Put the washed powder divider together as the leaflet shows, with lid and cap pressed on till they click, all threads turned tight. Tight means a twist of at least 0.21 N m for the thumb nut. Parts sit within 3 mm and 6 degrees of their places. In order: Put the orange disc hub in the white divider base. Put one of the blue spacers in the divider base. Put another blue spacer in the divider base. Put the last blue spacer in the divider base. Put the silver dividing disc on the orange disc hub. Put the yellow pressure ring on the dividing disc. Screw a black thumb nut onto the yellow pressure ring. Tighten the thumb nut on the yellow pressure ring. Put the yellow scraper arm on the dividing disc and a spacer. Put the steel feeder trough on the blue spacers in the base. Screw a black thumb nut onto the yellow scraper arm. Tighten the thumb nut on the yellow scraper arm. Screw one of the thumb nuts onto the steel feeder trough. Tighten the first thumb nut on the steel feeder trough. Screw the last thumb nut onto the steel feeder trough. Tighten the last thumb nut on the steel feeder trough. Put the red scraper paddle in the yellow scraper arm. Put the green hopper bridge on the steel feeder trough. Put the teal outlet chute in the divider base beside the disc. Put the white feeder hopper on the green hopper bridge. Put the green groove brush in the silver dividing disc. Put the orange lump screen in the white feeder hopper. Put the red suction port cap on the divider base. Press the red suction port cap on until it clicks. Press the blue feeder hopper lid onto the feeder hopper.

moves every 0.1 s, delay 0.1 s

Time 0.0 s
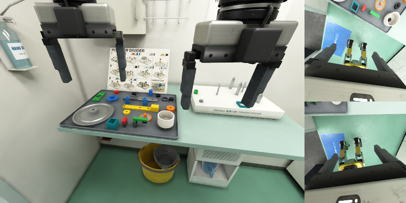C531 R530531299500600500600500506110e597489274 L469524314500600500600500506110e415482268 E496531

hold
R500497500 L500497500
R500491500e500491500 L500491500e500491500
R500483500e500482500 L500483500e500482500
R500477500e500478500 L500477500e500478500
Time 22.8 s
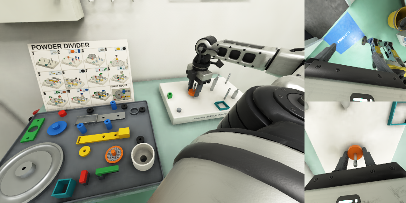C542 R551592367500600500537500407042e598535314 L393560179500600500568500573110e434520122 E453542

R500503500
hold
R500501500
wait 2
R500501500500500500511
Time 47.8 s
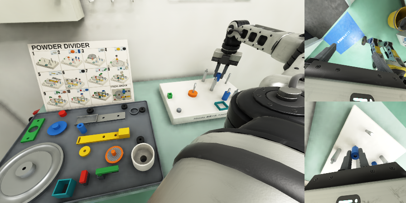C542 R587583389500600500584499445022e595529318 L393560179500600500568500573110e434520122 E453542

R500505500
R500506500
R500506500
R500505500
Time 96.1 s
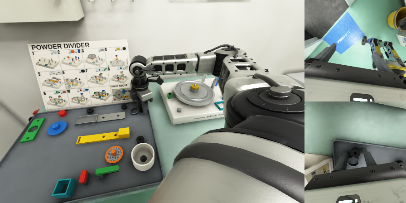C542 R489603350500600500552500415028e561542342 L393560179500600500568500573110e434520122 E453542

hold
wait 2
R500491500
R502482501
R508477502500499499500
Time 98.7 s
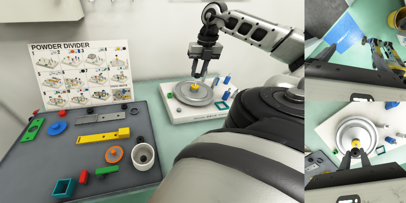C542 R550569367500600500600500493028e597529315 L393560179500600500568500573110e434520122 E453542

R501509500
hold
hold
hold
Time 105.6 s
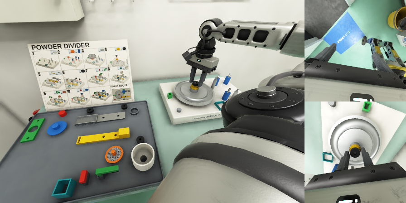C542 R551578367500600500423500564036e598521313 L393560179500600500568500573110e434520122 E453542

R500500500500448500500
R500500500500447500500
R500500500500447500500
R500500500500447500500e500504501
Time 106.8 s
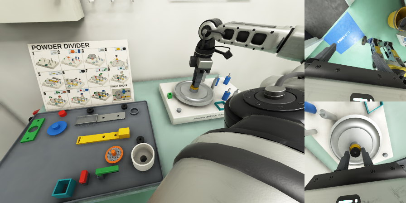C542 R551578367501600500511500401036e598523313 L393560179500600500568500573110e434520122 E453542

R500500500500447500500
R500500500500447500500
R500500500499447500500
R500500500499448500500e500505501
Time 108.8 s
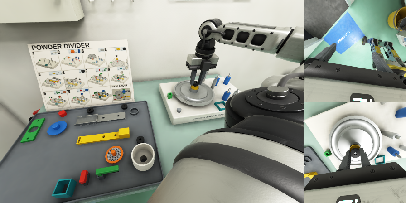C542 R551578367500600500600500493027e598524313 L393560179500600500568500573110e434520122 E453542

R500500500500553500500
R500500500500553500500
R499500500500553500500
R499500500500553500500e500501500
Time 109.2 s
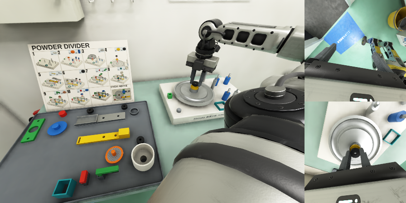C542 R551578367500600500564500423027e598523313 L393560179500600500568500573110e434520122 E453542

R499500500500553500500
R499500500500553500500
R499500500500553499500
R499500501500552499500e499502502
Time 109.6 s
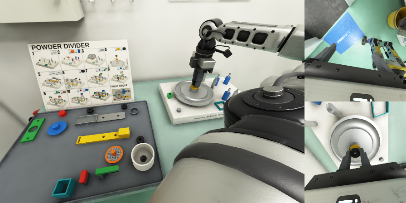C542 R551578367500600500490500401027e598522313 L393560179500600500568500573110e434520122 E453542

R499500501500552500500
R499500501501553500500
R499500501501553500500
R499500501501553500500
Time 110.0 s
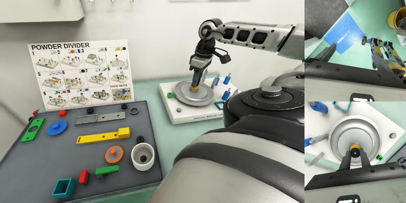C542 R551578367501600499422500437027e598522313 L393560179500600500568500573110e434520122 E453542

R499500501501553500500e500500500
R499500502501553500500
R500500502501553500500
R500500502501553499500
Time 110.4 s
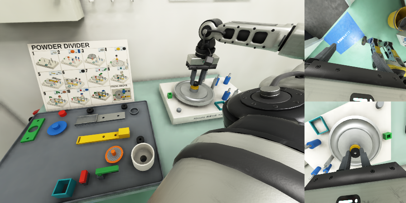C542 R551578367500600499401500512027e598521313 L393560179500600500568500573110e434520122 E453542

R500500502501553499500e500500500
R500500502501553499500
R500500501501553499500
R500500501500553499500
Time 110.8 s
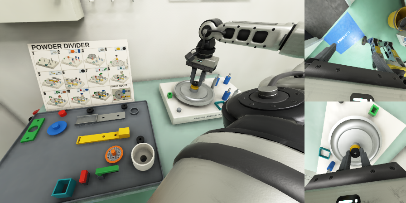C542 R550578367500600500440500580027e598520313 L393560179500600500568500573110e434520122 E453542

R500500501500553499500e500502501
R501500501500553499500
R501500501500553500500
R501500501500550499500
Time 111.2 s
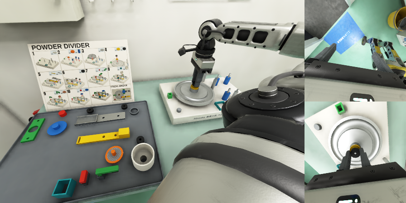C542 R551578367500600500515500599027e598520313 L393560179500600500568500573110e434520122 E453542

R501500501500533499500
hold
R500500500500502500500
hold
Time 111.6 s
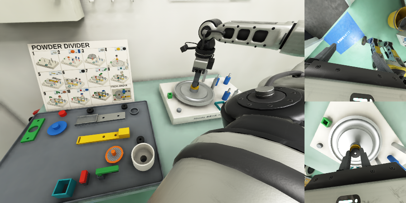C542 R551578367500600500543500590027e597520313 L393560179500600500568500573110e434520122 E453542

R501500500500500500510
R501500500500500500509
R500500500500497500500
R500500500500480500500
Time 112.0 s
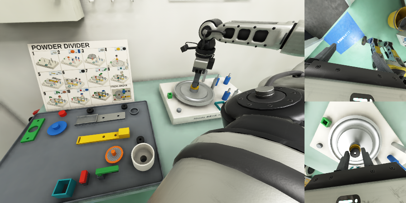C542 R551578367500600500543500591036e598519313 L393560179500600500568500573110e434520122 E453542

R500500500500460500500
R500500500500449500500e500504501
R500500500500447500500
R499500500500447500500
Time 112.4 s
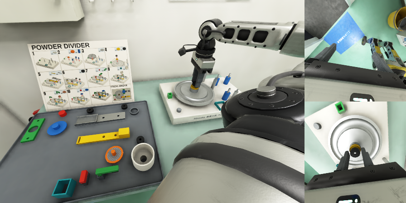C542 R551578367500600500474500597036e598520313 L393560179500600500568500573110e434520122 E453542

R500500500500447500500
R500500500500447500500
R500500500500448500500e500504501
R500500500500448500500
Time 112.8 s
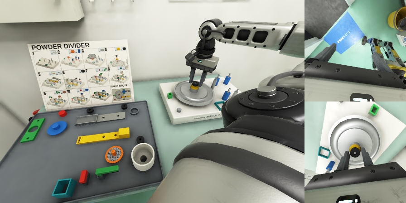C542 R551578367500600500413500549036e598521313 L393560179500600500568500573110e434520122 E453542

R500500500500447500500
R501500500500447500500
R500500500499447500500
R500500500499447500500e500504501
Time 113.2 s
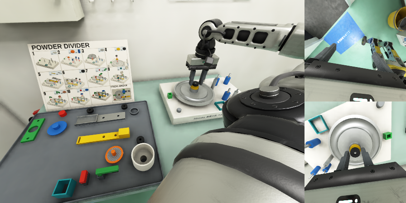C542 R551578367500600500404500472036e598521313 L393560179500600500568500573110e434520122 E453542

R500500500500447500500
R500499500500448500500
R500499500500448500500
R500500500500447501500e501502499
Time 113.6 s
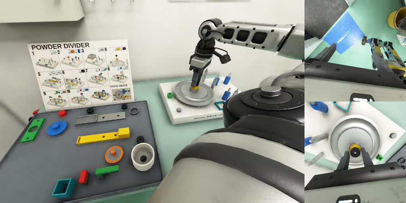C542 R551578367501600500453500412036e598522313 L393560179500600500568500573110e434520122 E453542

R500500500500447501500
R500500500500447500500
R500500500500447500500
R500500500500447500500e500504501
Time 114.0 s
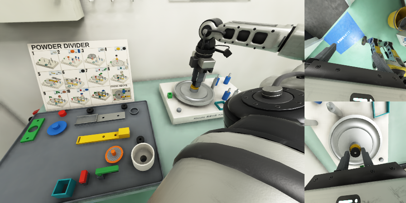C542 R551578367500600500521500402036e598522313 L393560179500600500568500573110e434520122 E453542

R500500500500447500500
R500500500499447500500
R500500500499448500500
R500500500500448500500
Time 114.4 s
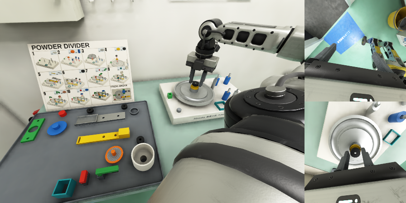C542 R551578367500600499589499455036e598523313 L393560179500600500568500573110e434520122 E453542

R500500500500447500500
R500500500500447500500e500505501
R500500500500450500500
R500500500500467500500
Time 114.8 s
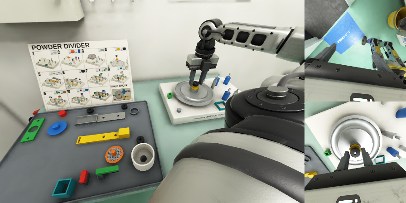C542 R551578367500600500595500532036e598524313 L393560179500600500568500573110e434520122 E453542

R500500500
R500500500500498500500
R500500500500500500480
hold
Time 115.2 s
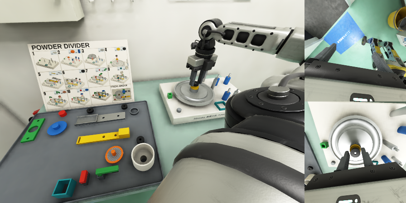C542 R551578367500600500591500542028e598524313 L393560179500600500568500573110e434520122 E453542

hold
hold
R500500500500503500500
R500500500500520500500
R500500500500540500500
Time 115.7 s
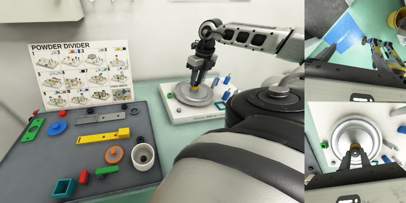C542 R551578367500600500593500537028e598524313 L393560179500600500568500573110e434520122 E453542

R500500500500550500500
R500500500500553500500
R500500500500553500500e500501500
R500500500500553500500
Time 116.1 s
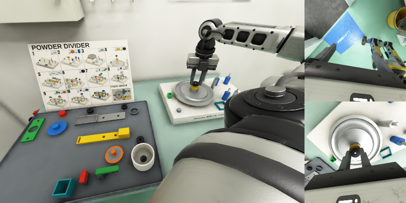C542 R551578367500600500593500464028e598523313 L393560179500600500568500573110e434521122 E453542

R500500500500553500500
R500500500500553500500
R499500500500553499500
R499500501500551499500e500502501
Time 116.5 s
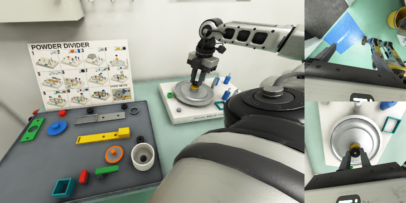C542 R551578367500600499539499408028e598522313 L393560179500600500568500573110e434520122 E453542

R499500501500539500500
R500500501500526500500
R500500501501519500500
R500500501501518500500
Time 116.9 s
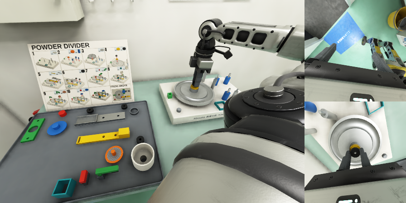C542 R551578367500600499487500401028e598522313 L393560179500600500568500573110e434520122 E453542

R500500501500518500500
R500500501500519500500
R500500501500530500500
R500500501500544500500
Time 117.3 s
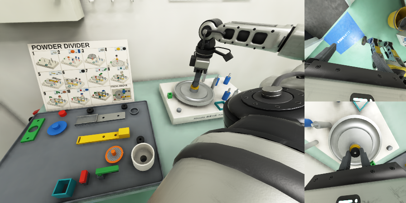C542 R551578367500600500458500409027e598522313 L393560179500600500568500573110e434520122 E453542

R500500501500551500500e500503501
R500500501500553500500
R500500501500553500500
R500500501500553499500
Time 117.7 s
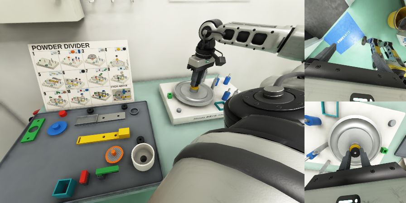C542 R551579367500600500407500463027e598522313 L393560179500600500568500573110e434520122 E453542

R500500501500553499500
R500500501501553499500
R500500501501553499500e500501500
R500500501501553499500
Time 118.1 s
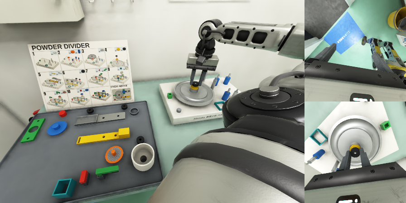C542 R551579367500600500409500541027e598521313 L393560179500600500568500573110e434521122 E453542

R500500501500553499500
R500500501500553499500
R500500501500553499500
R500500501500552499500e500500500
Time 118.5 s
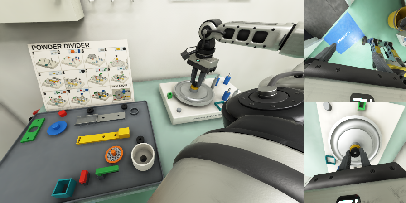C542 R551578367500600500466500594027e597520313 L393560179500600500568500573110e434520122 E453542

R500500501500552500500
R500500501500551500500
R500500501500533499500
R500500501500512499500
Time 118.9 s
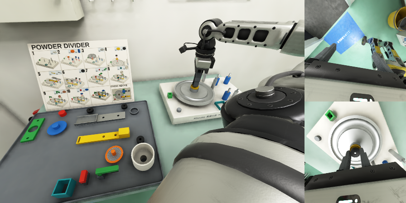C542 R551578367500600500539500592027e597519313 L393560179500600500568500573110e434520122 E453542

R500500501500502500500
hold
R500500501500500500510
R500500501500500500509
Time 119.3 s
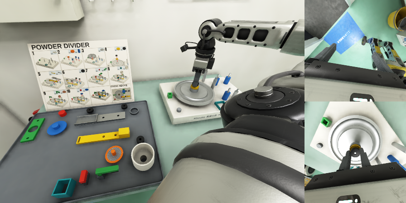C542 R551578367500600499543500590027e597519313 L393560179500600500568500573110e434520122 E453542

R500501500500497500500
R500500499500479500500
R500500499500459500500e501504500
R500500500500450500500
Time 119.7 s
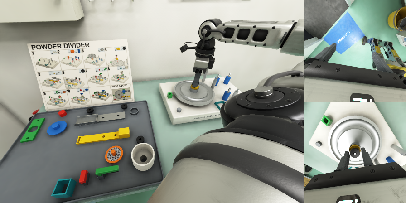C542 R551578367500600500523500597036e598520313 L393560179500600500568500573110e434520122 E453542

R500500500500448500500
R500500500500447500500
R500500500500447500500
R500500500500447500500e500504501
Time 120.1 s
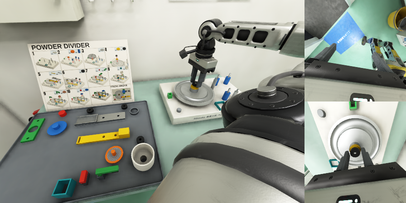C542 R551578367501600500447500585036e598520313 L393560179500600500568500573110e434520122 E453542

R500500500500447500500
R500500500499447500500
R500500500499448500500
R500500500500448500500
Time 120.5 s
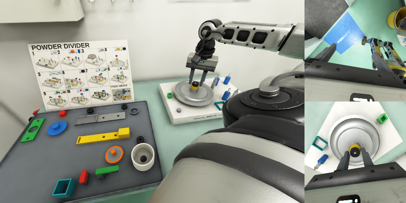C542 R551578367501600500402501521036e598521313 L393560179500600500568500573110e434520122 E453542

R500500500500447500500e501503499
R500500500500447500500
R500500500500447501500
R500500500500447501500
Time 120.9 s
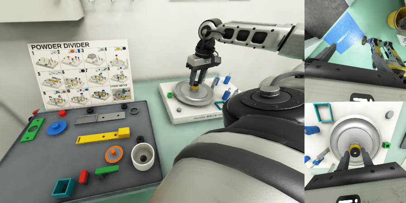C542 R551578367501600500417501445036e598521313 L393559179500600500568500573110e434520122 E453542

R500500500500447500500
R500500500500447500500e500503501
R500500500499447500500
R500500500500448500500
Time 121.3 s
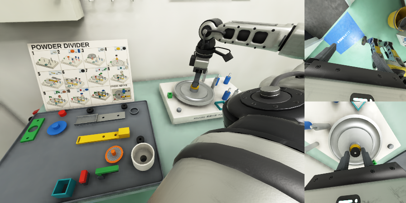C542 R551578367500600500482500402036e598522313 L393560179500600500568500573110e434520122 E453542

R500500500500448500500
R500500500500447500500e500505501
R500500500500447500500
R500500500500447500500
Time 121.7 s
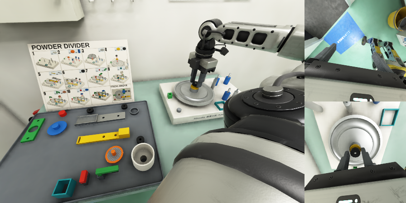C542 R551578367500600500557500418036e598523313 L393560179500600500568500573110e434520122 E453542

R500500500499447500500
R500500500499448500500
R500500500500448500500
R500500500500447500500e501502499
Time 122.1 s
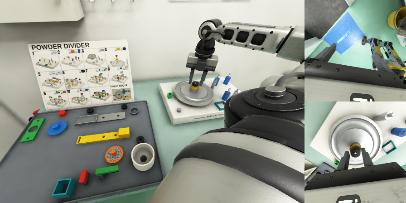C542 R551578367500600500599500483036e598523313 L393560179500600500568500573110e434520122 E453542

R500500500500449500500
R500500500500467500500
R500500500500488500500
hold
